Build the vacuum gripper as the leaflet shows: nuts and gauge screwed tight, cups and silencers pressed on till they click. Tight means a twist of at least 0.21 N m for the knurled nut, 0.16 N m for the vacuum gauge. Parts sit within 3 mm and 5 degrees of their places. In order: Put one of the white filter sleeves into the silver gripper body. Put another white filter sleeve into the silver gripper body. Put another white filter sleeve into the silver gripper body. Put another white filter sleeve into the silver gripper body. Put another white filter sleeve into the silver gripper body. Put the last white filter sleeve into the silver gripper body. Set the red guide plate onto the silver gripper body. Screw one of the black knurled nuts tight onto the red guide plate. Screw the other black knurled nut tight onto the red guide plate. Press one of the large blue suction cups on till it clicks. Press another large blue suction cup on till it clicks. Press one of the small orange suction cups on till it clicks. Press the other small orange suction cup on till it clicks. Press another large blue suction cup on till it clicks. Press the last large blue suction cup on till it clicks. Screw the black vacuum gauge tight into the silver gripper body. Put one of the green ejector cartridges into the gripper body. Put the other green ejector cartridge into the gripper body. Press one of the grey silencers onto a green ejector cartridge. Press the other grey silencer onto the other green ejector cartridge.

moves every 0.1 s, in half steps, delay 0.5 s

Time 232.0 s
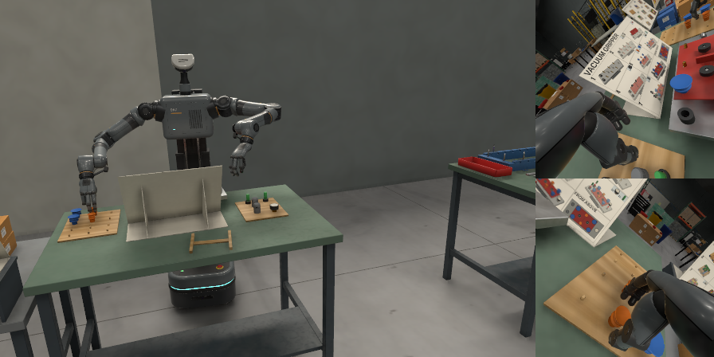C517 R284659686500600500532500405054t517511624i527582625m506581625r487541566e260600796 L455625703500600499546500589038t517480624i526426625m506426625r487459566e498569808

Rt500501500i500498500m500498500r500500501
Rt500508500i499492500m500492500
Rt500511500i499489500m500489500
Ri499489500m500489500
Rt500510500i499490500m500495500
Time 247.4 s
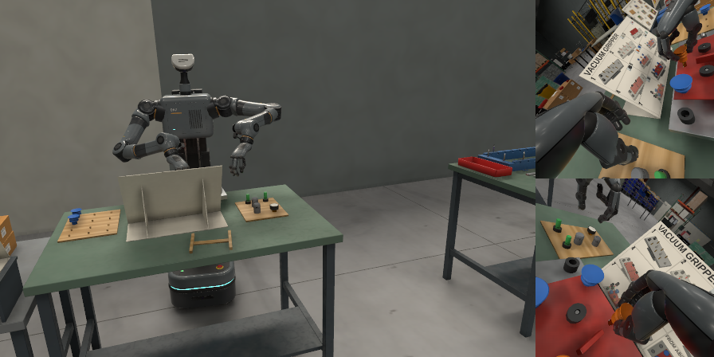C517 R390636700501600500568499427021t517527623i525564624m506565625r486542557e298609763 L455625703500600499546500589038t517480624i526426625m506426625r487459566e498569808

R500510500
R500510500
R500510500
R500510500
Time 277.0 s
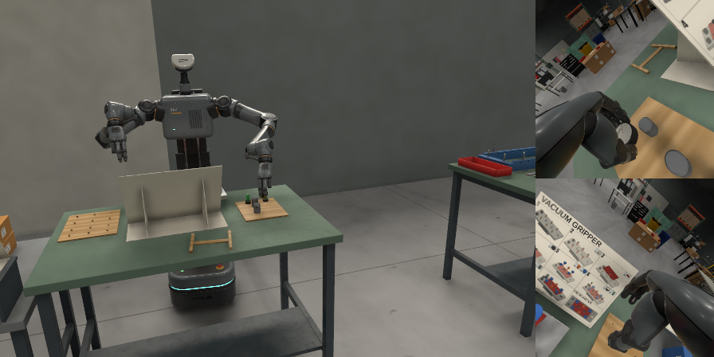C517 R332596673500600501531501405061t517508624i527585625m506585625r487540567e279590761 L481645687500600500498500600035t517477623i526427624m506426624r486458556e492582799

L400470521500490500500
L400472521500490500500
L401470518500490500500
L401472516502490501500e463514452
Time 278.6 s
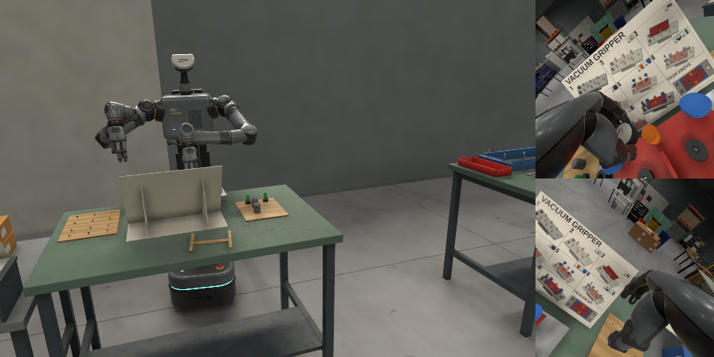C517 R332596673500600501531501405061t517508624i527585625m506585625r487540567e279590761 L393628702500600500467500594035t517477623i526427624m506426624r486458556e462594773

L412516492498492501500e421454477
L429532493498494501500e427478492
L446540495499496502500
L462542497501496502500
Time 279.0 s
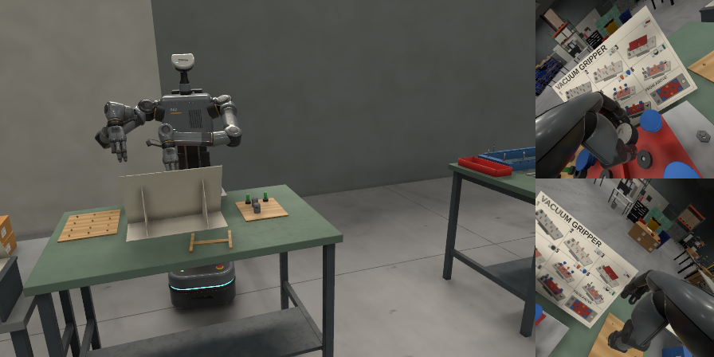C517 R332596672500600500531500405061t517508624i527585625m506585625r487540567e279590761 L370628701500600500460500592035t517477623i526427624m506426624r486458556e441594765

L480538497
L491532498
L498518501
L501506502
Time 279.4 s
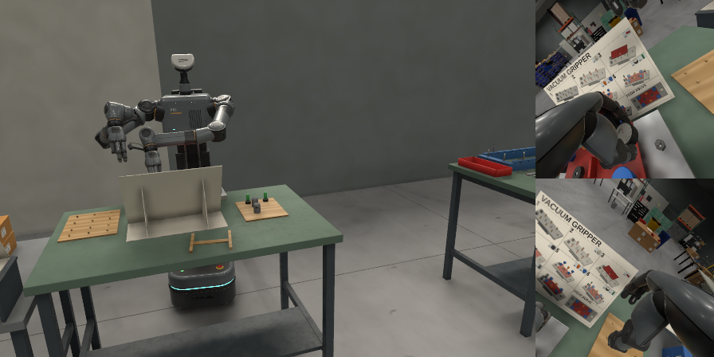C517 R332596673500600501531501405061t517508624i527585625m506585625r487540567e279590761 L351632700501600500454501589035t517477623i526427624m506426624r486458556e423586760

hold
hold
hold
L496500501e497492497
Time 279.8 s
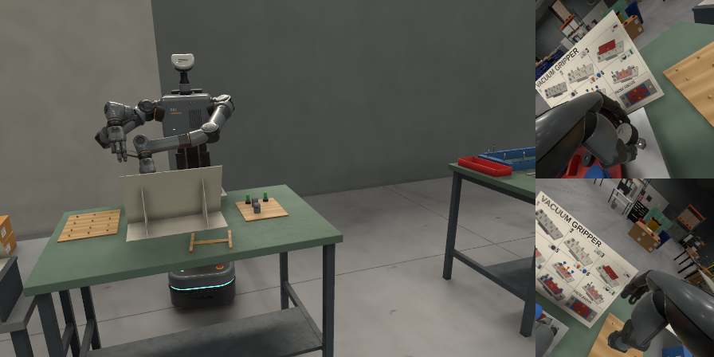C517 R332596673500600501531500405061t517508624i527585625m506585625r487540567e279590761 L345641699500600500453500588035t517477623i526427624m506426624r486458556e415588763

L492500502e494486495
L494502502e496486495
L498506501e499490496
L500508500e499496498
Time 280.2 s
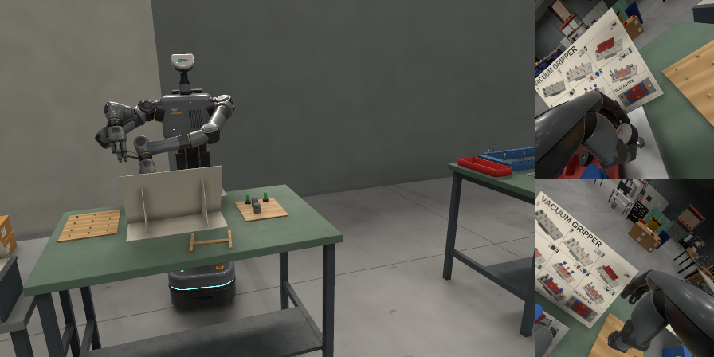C517 R332596673500600501531500405061t517508624i527585625m506585625r487540567e279590761 L345641699500600500453500588035t517477623i526427624m506426624r486458556e415588763

L500510500e498500501
L500510500e500498500
L501508502e501494498
L500500500t503486498
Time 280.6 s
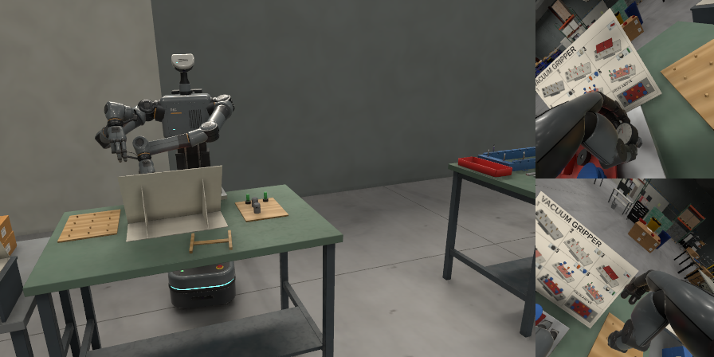C517 R332596673500600501531500405061t517508624i527585625m506585625r487540567e279590761 L344642699500600500453500588035t517477623i526427624m506426624r486458556e415586762

hold
hold
hold
hold
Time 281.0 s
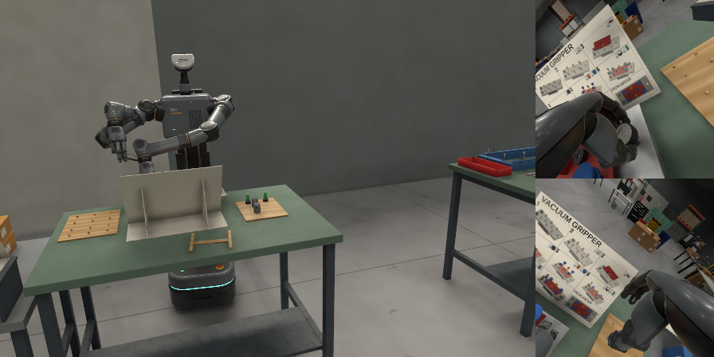C517 R333596673500600501531500405061t517508624i527585625m506585625r487540567e279590761 L344644699500600500453500588035t516478623i526427624m506426624r486458556e414586762

hold
L498500501500506500500
L498500501500538500500
L498500499498566501500
L500498500498550501500
L498498501500520500500
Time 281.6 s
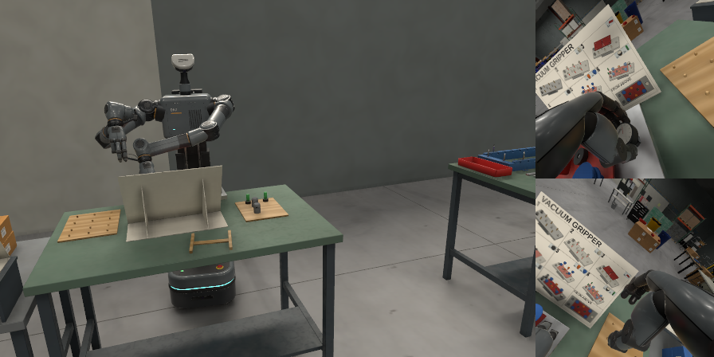C517 R333596673500600501531500405061t517508624i527585625m506585625r487540567e279590761 L344644699500600500453500588035t517478624i526427624m506426624r486458556e415585761

L498500499
hold
L496500501t501489498i500505499m500505499
L488500508t500496500i500502500m500502500
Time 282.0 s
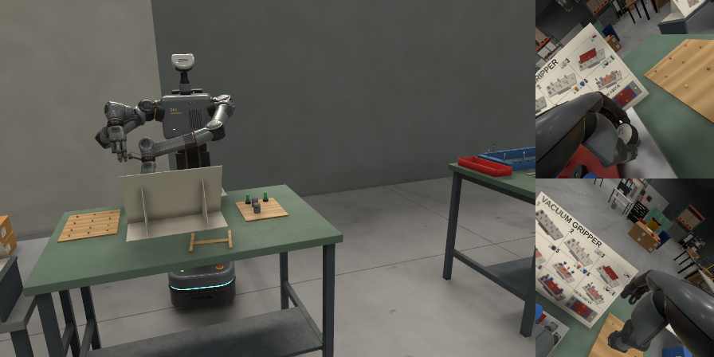C517 R333596673500600500531500405061t517508624i527585625m506585625r487540567e279590761 L345644699500600499481501598035t517478624i526427624m506427624r486458556e423585760

L475500515t500501500i500499500m500499500
L463500517t501502500i500499500
L462502511t501504500i500498500m500502499
L487502485t500504500i500497500m500503499
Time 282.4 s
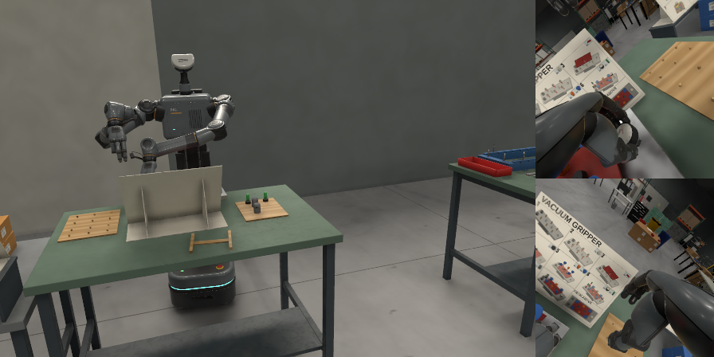C517 R332596673500600500531500405061t517508624i527585625m506585625r487540567e279590761 L345644700500600500485500599035t517478624i526427624m506427624r486458556e425584760

L516500460t500503500i500498500m500504499
L530498468t500503500r500500501
L527500494m500501500r500501505
R504500499 L528500504
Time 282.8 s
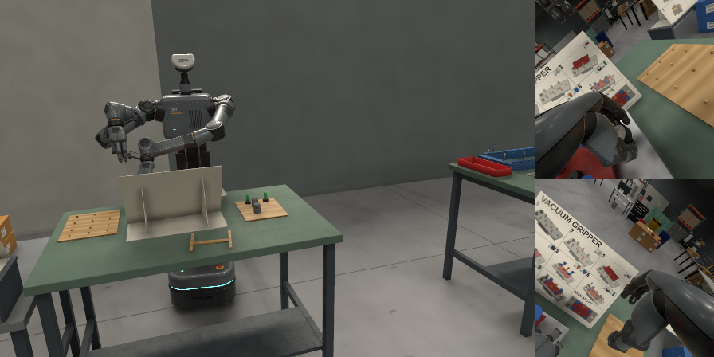C517 R333596672500600501531501405061t517508624i527585625m506585625r487540567e279590761 L339644701500600499485501599041t517479624i526426625m506419625r486458556e420585760

L530500504t496498499r500501504
L532502497
L530502497t496494499e526496497
L523502522t497492499e531498499
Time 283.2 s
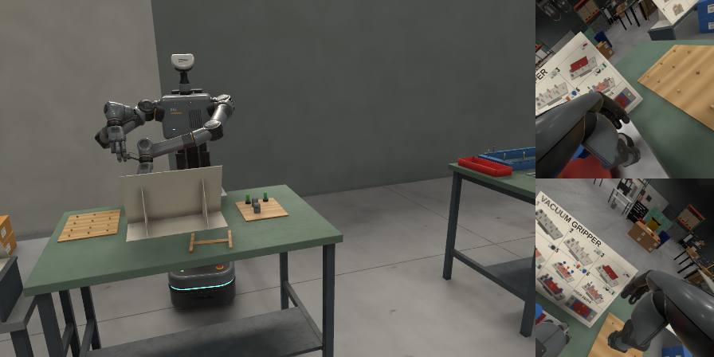C517 R332596673500600500531500405061t517508624i527585625m506585625r487540567e279590761 L342644696499600500485500599045t520484624i526424625m506423624r486458557e420584760

L513500544t498491499
R496500501 L491500534t500496500r500501501
L473500508t501500501r500501503
L458500498t502502501i500505500
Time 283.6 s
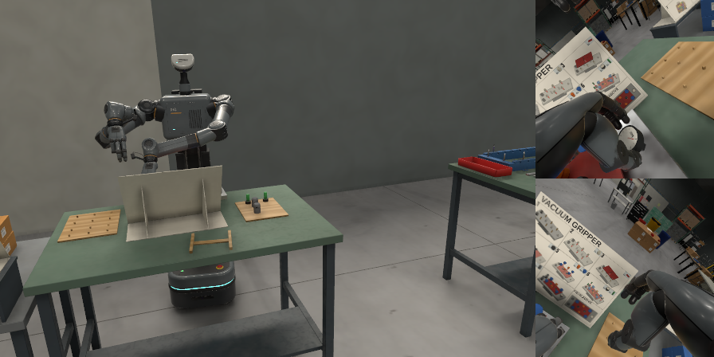C517 R332596673500600500531500405061t517508624i527585625m506585625r487540567e279590761 L347644697499600500485500599050t517489624i526424625m506424624r487459561e426585760

R496500501 L448502498
L451500504i499508499
L460500505m500504500
L489500482i500501500m500508499
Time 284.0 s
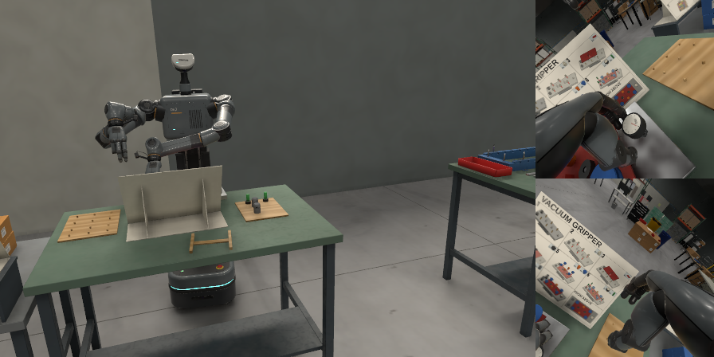C517 R333596672500600501531501405061t517508624i527585625m506585625r487540567e279590760 L349644702500600499484501599043t515481623i527419625m506424624r487459562e431585760

L515500458i500498500m500509499e499488496
R504500501 L528500469m500504500
R504500499 L527500494i500498500m500499500r500500501
L526500505
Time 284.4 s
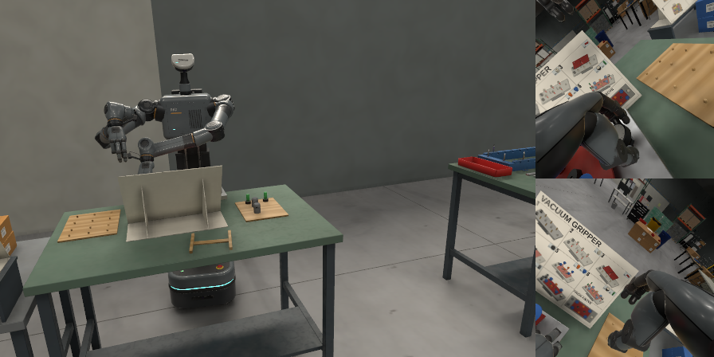C517 R332596672500600501531501405061t517508624i527585625m506585625r487540567e279590761 L340644701500600500485500599045t517483624i526425624m506417625r487460564e422585760

R502498501 L530500502t497498499
R504500499 L532500497t496496499
L532502497t496494499
L523502521t496491499
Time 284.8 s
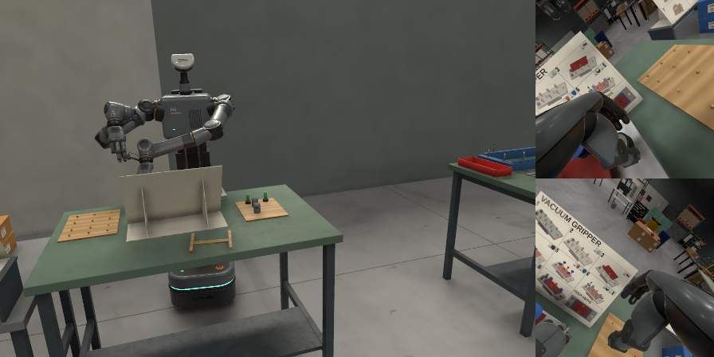C517 R332596673500600501531500405061t517508624i527585625m506585625r487540567e279590761 L342644696500600500485500599043t519484624i526424624m506426624r487460564e420584760

L513500544t498491499
R499498502 L490500536t500496500r500500501
L473500508t502501500e474494497
L458500498t502502501i500505500
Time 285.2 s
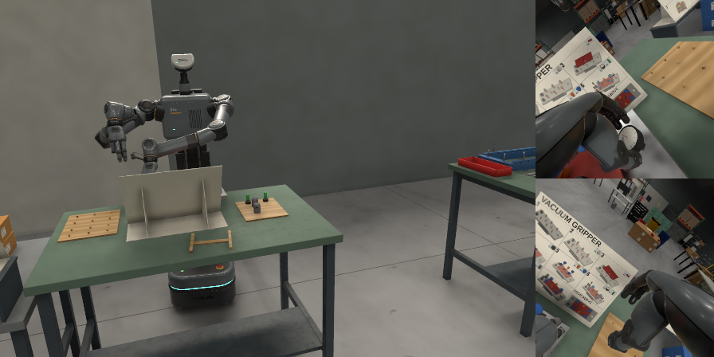C517 R332596673500600500531500405061t517508624i527585625m506585625r487540567e279590761 L348644697500600500485500599048t517488624i526424624m506424624r487460565e428585760

R494500500 L449500498i499507500
L451500502i499508500
R497500503 L457500504i499506500m500504500
L487500483i500501500m500507500
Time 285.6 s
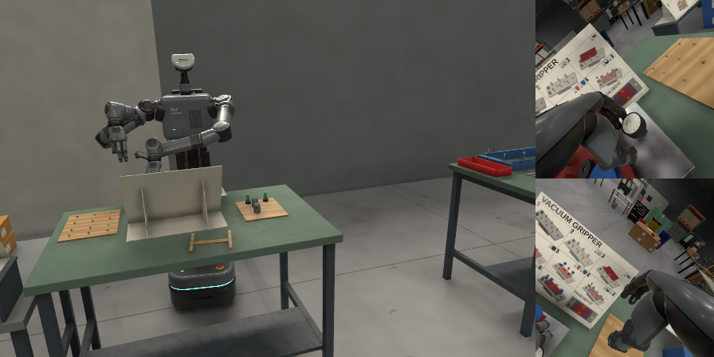C517 R333596672500600501531501405061t517508624i527585625m506585625r487540567e279590760 L349644702500600499484501599043t515480623i527419625m506424624r487460566e431586761

R501498502 L516500460i500498500m500508499
R504500499 L528500469
L529500492m500500499
L528500504m500498501
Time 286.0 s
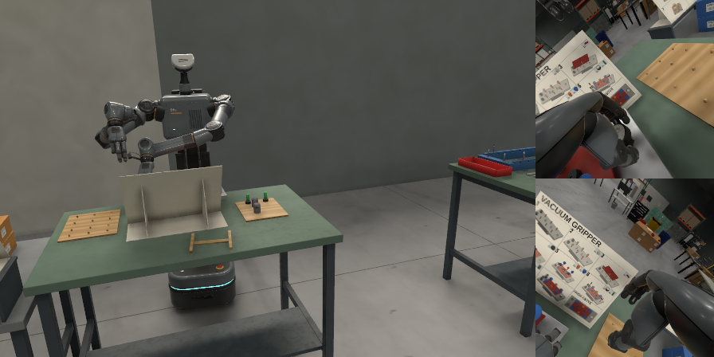C517 R332596672500600501531501405061t517508624i527585625m506585625r487540567e279590761 L340644701500600500485500599045t517482624i526425625m506418625r487460566e422585760

R504498501 L530500504m500498501e530496496
L532500497t496496499
L530502496t496494499
L523502521t496491499
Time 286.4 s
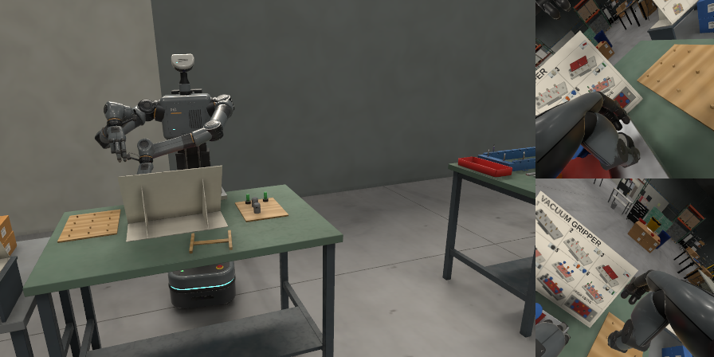C517 R332596673500600501531500405061t517508624i527585625m506585625r487540567e279590761 L342644696500600500485500599043t519484624i526424625m506426624r487460566e420585760

L513500544t498491499
R498500501 L491500534t500497500
R497498503 L471500508t502501501
L456500498
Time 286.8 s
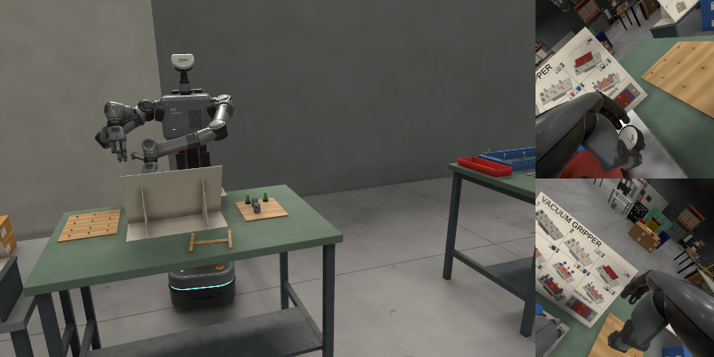C517 R332596673500600500531500405061t517508624i527585625m506585625r487540567e279590761 L347644697500600500485500599049t518489624i526424625m506424625r487460566e426584760

R494500502 L448502498t501502500i499507499
L451500502e454492501
L459500503i499506500m500504499
L488502481i500500501m500507498
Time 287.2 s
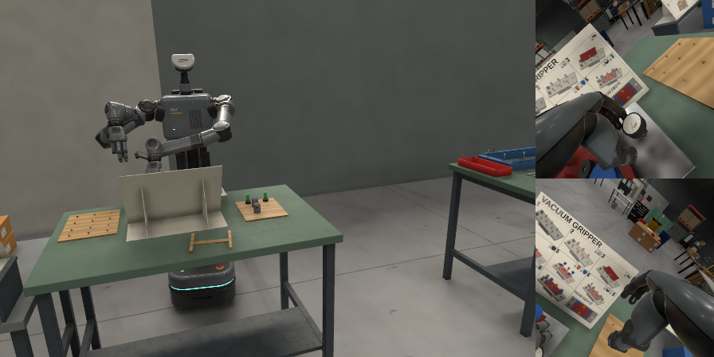C517 R333596672500600501531501405061t517508624i527585625m506585625r487540567e279590760 L349644702500600499484501599043t515480623i527419625m506424625r487460566e431586760

L516500460i500498500m500508498
R504500499 L529498471m500504499
L527500494m500500501
L526500503m500498501
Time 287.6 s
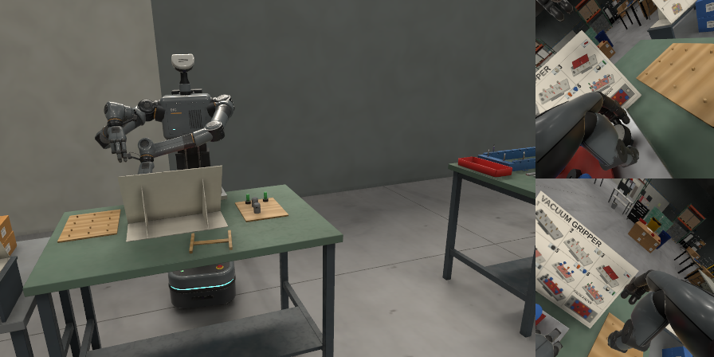C517 R332596672500600501531501405061t517508624i527585625m506585625r487540567e279590761 L340644701500600500485500599045t517483624i526425624m506418626r487460566e422585760

R502498501 L530500502t497497500
L532502497t497495500
R504500499 L530502497t497493500
L525502520t497491500e531498499
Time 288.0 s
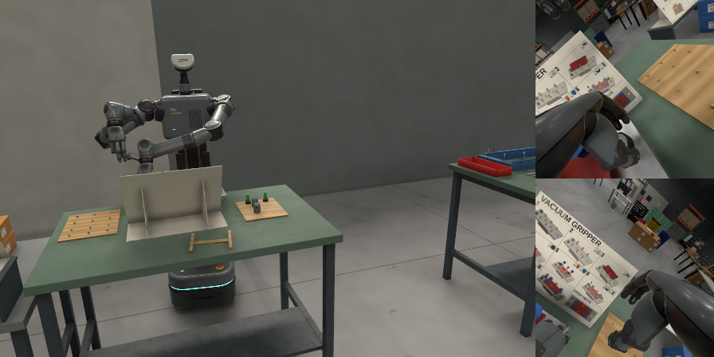C517 R332596673500600501531500405061t517508624i527585625m506585625r487540567e279590761 L342644696500600500485500599044t519485624i526424624m506426624r487460566e420585760

L513502544t499491499e529500500
L491502534t500496500
L473500508t501501500
R496498501 L458500498t501503500i500505500
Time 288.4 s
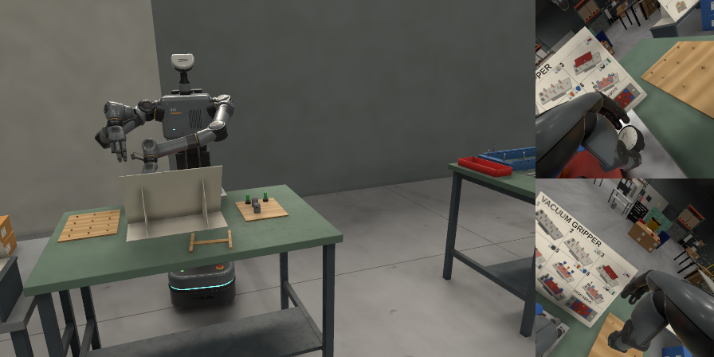C517 R332596673500600500531500405061t517508624i527585625m506585625r487540567e279590761 L347644697499600500485500599049t517489624i526424624m506424625r487460566e426585760

R494500502 L448502498i499506500
R494500502 L451500502i499508500
L459500503m500504499
L488500481i500501500m500507499
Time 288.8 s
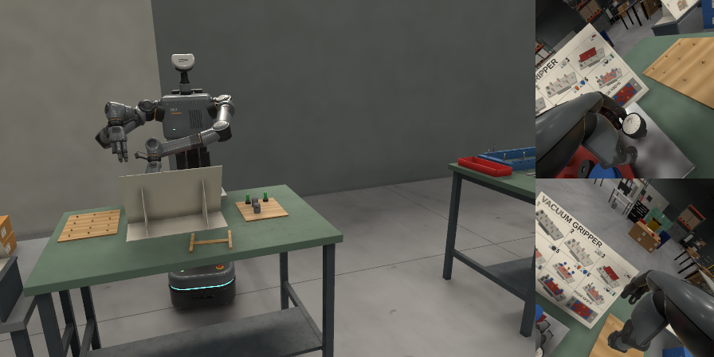C517 R333596672500600501531501405061t517508624i527585625m506585625r487540567e279590760 L349644702500600499484501599042t516480624i527419624m506424625r487460566e431586760

L516500460i500498500m500508499
R504500499 L528500469m500504499
L525500493m500501500
L518500503m500498500
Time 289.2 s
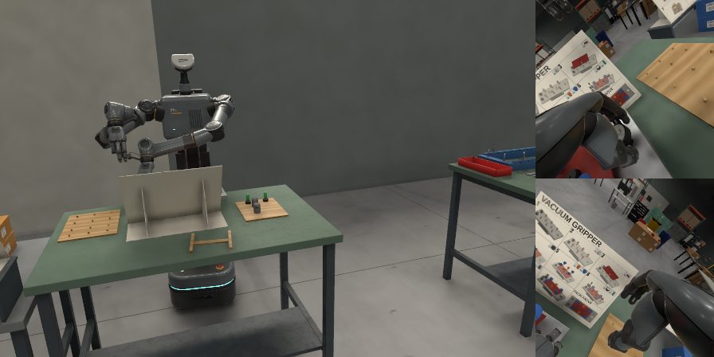C517 R332596672500600501531501405061t517508624i527585625m506585625r487540567e279590761 L339645701500600500485500599045t516483623i526426625m506418625r487460566e420585761

R502498501 L513500501t497497500
Lt497496500
R504500499 Lt496495500
Lt496494499
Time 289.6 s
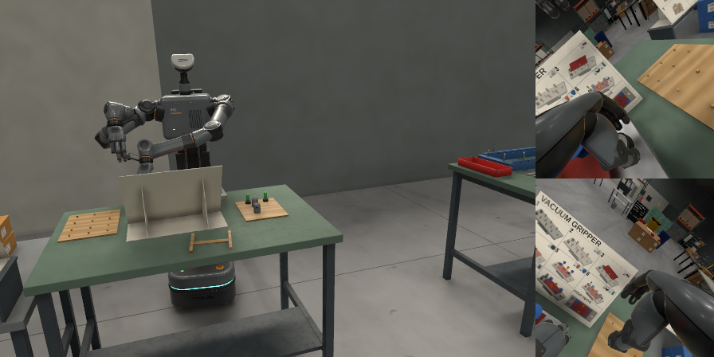C517 R332596673500600501531500405061t517508624i527585625m506585625r487540567e279590761 L342645696500600500485500599044t519485624i526424625m506426624r487460566e420585760

L510502497t496493499e508494498
L518502499t496492499e518494497
L528500496
R500500500 L529500494t497490499
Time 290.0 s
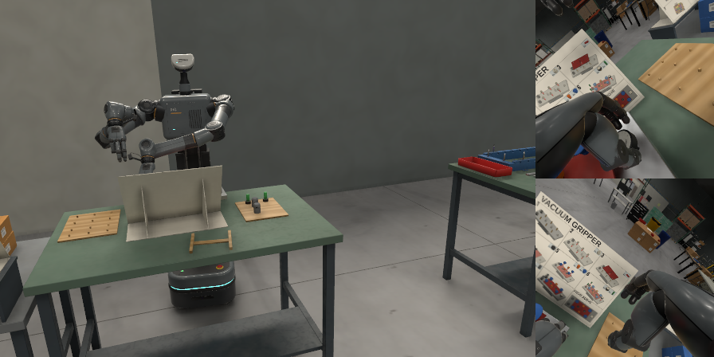C517 R332596673500600500531500405061t517508624i527585625m506585625r487540567e279590761 L343644697499600500485500599047t519487624i526424625m506424624r487460566e422585760

L528502502t498489499
L520502532t500488499
L504500543t501490499
R500500500 L486502523t502500500r500500501
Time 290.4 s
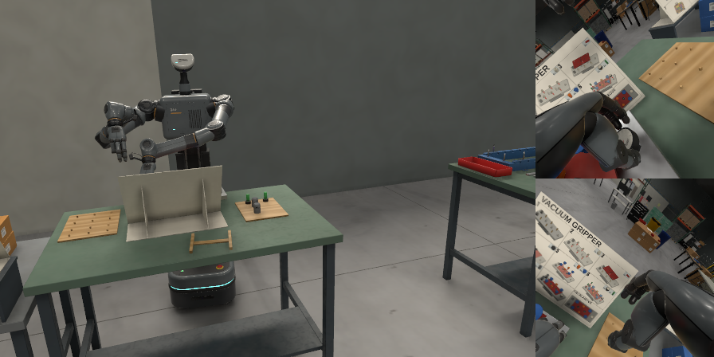C517 R332596673500600500531500405061t517508624i527585625m506585625r487540567e279590761 L345645697500600500485500599047t517487624i526424625m506423624r487460566e424585760

L468500503t502505501
L453500497t502506501i499505500
R494500502 L448500500t501505501i499507500
L452500506i499507500e459492501
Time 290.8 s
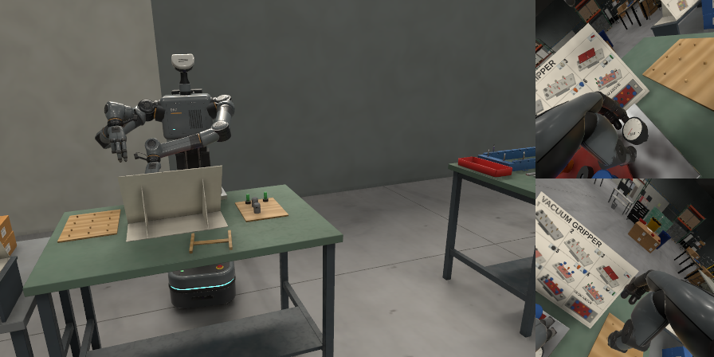C517 R333596672500600501531501405061t517508624i527585625m506585625r487540567e279590761 L350645702500600499485501599039t515477623i526421625m506423624r487460566e431586760

L470500496i500503500m500506500
L502500470i500499500m500508500
R502498501 L524500460m500507500
R506500498 L529500479m500501500
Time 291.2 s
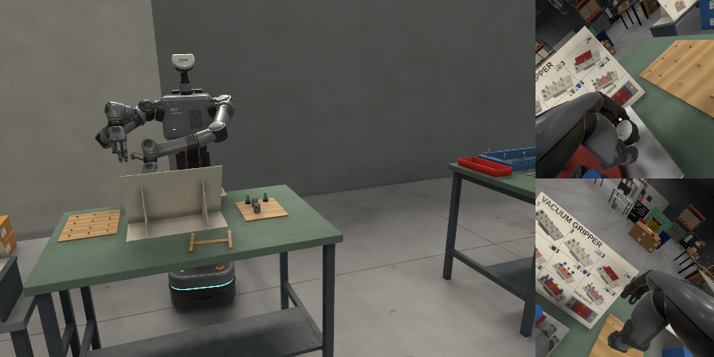C517 R333596672500600501531501405061t517508624i527585625m506585625r487540567e279590760 L343645701500600500484500599045t517481624i526423625m506419625r487460567e423586761

L525500501
L528500504t498498499m500498500
R502498501 L531500499t497496499
L532500495t496494499
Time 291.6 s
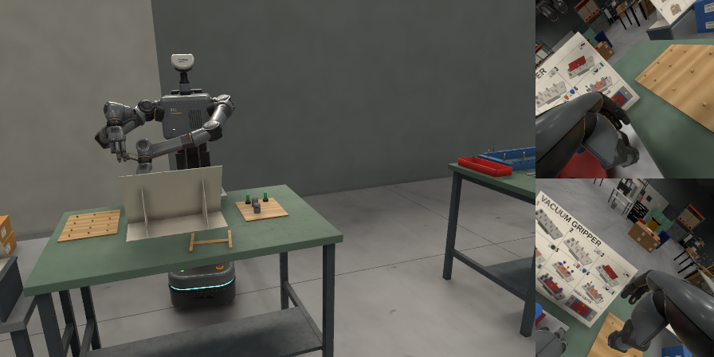C517 R332596673500600500531500405061t517508624i527585625m506585625r487540567e279590761 L340645697500600500485500599042t517483624i526425625m506424625r487460567e419585760

L528500504t496492499
L520500534t497489499e534500501
L505502544t499491499
R498500501 L484502523t501499500
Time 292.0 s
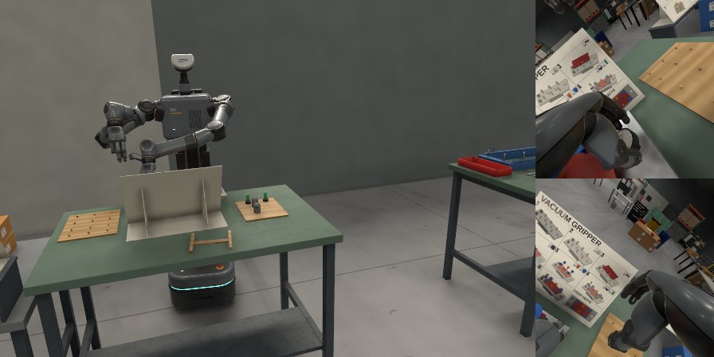C517 R332596673500600500531500405061t517508624i527585625m506585625r487540567e279590761 L345645697500600500485500599048t519488624i526424625m506424625r487460567e424585760

L468502503t502502501
L454502499t502504501
R494500502 L450502500i499507499
L452500506i499507499
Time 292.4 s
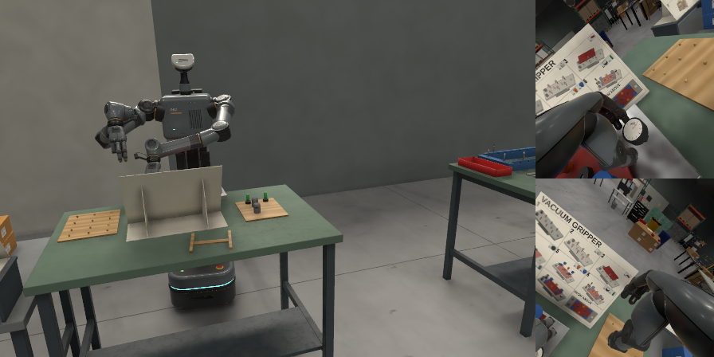C517 R333596672500600501531501405061t517508624i527585625m506585625r487540567e279590761 L350645701500600499485501599041t515481623i526423625m506424625r487460567e430586760

L470500496i500502500m500505499
L500500471i500499501m500507499
L522500460m500506499
R504500499 L529498479i500499500m500501500e523492493
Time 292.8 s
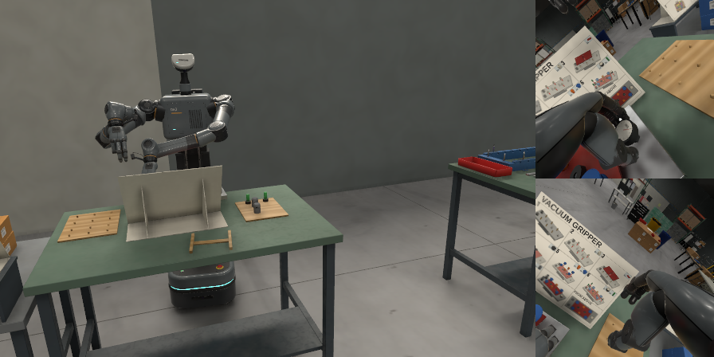C517 R333596672500600501531501405061t517508624i527585625m506585625r487540567e279590761 L343645701500600499484501599045t517482624i526423625m506419625r487460567e423586761

L527500500
L528500504m500499500
R504498501 L532500501t496496499m500499500
L532502495t496494499
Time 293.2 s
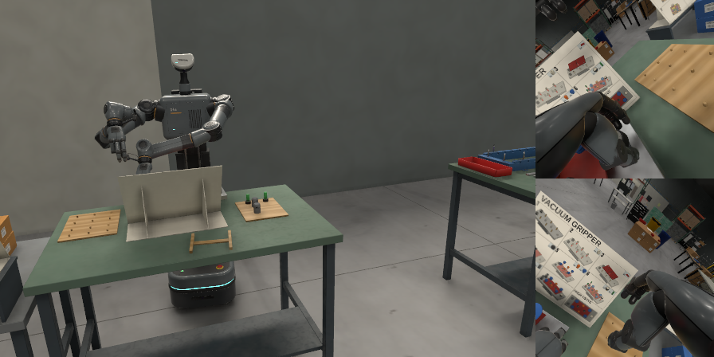C517 R332596673500600500531500405061t517508624i527585625m506585625r487540567e279590761 L341645696500600500485500599043t517483624i526424625m506425625r487460567e419585761

L528502504t496492499
L520500534t497490499
L505500544t499491499
R498500501 L486504523t501498500
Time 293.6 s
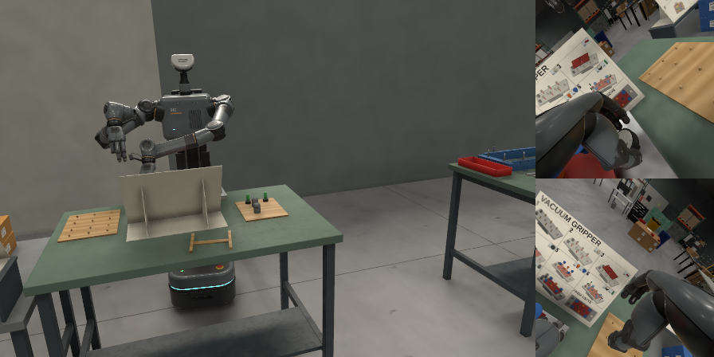C517 R332596673500600500531500405061t517508624i527585625m506585625r487540567e279590761 L345645697500600500485500599048t520488624i526424625m506424625r487460567e424585760

L468502503t502502501
L454500499i500505500e456492498
R494500502 L448502500i499506499e454490501
L452500506i499506499
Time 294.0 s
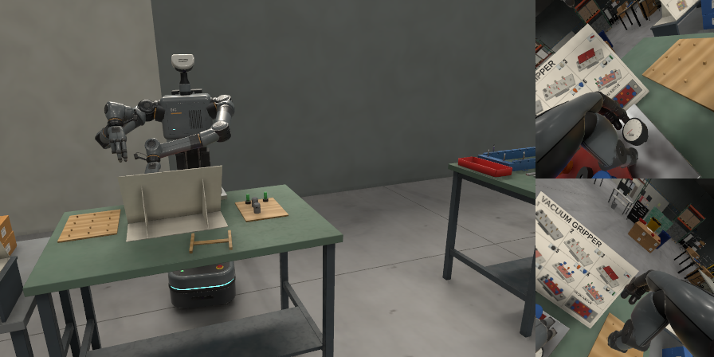C517 R333596672500600501531501405061t517508624i527585625m506585625r487540567e279590761 L349645701500600499485501599042t515481623i526423625m506424625r487460567e430586760

L470500496t500501500
L500500471i500499501m500507499
L522498460i500498501m500506499
R504500499 L529498479m500502500
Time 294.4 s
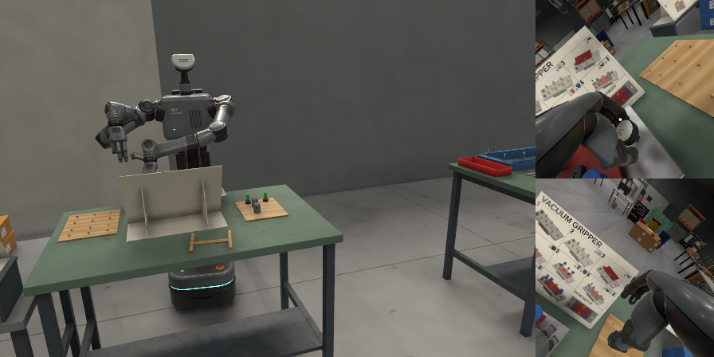C517 R333596672500600501531501405061t517508624i527585625m506585625r487540567e279590760 L344645701500600499484501599045t516482624i526421625m506421625r487460567e426586760

L527500500m500499500
L528500504t498498499
R504498501 L534502501t495497499
L536502496t493496499
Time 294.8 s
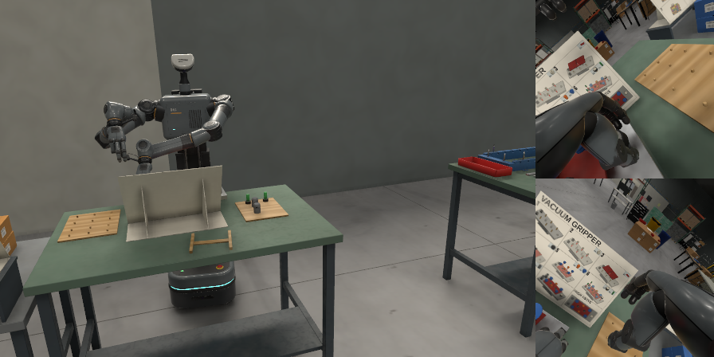C517 R332596673500600500531500405061t517508624i527585625m506585625r487540567e279590761 L340645697500600500485500599042t517483624i526425625m506424625r487460567e419585761

L533500505t493493499
L524500533t494490499e537500500
L506502544t497491499
L488504524t501498500
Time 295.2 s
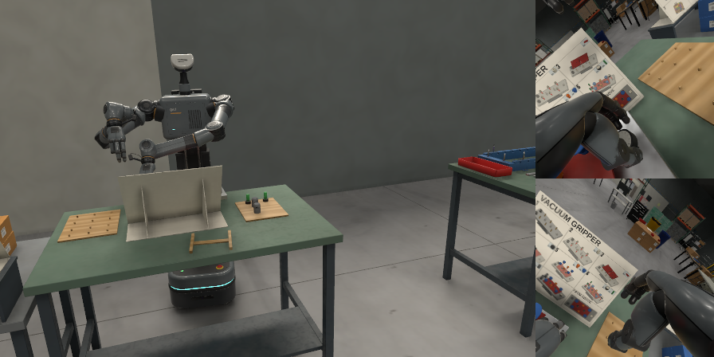C517 R331596673500600501531500405061t517508624i527585625m506585625r487540567e279590761 L344645697499600500485500599047t521487624i526424625m506424625r487460567e423585760

R499498502 L468502503t503502501i500503499
L453502497
R494500502 L448500500i499506499
R494500502 L452498506i499506499
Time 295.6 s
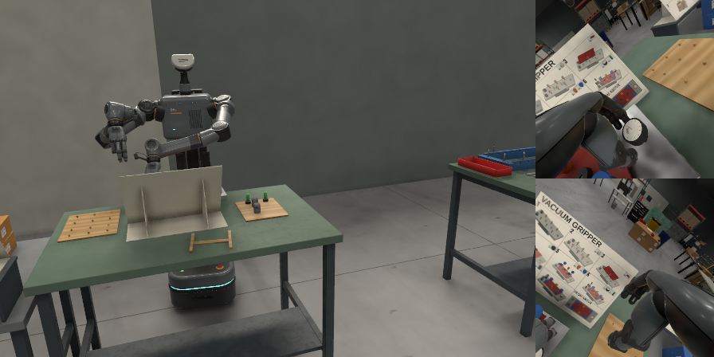C517 R333596672500600501531501405061t517508624i527585625m506585625r487540567e279590761 L349645701500600499485501599042t514482623i526423625m506423625r487460567e430586760

L468498497i500503500m500505499
L498498471i500499500m500507499
L522498460m500506499
R504500499 L529500479m500501500e521492494
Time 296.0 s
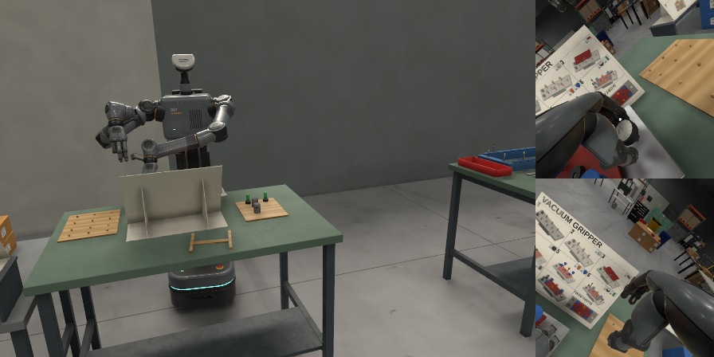C517 R333596672500600501531501405061t517508624i527585625m506585625r487540567e279590760 L344646701500600500484500599045t516482624i526422625m506421625r487460567e425586761

L527502500
L530500504m500499500
R504498501 L534502501t495498499m500499500
L538502495t493497499
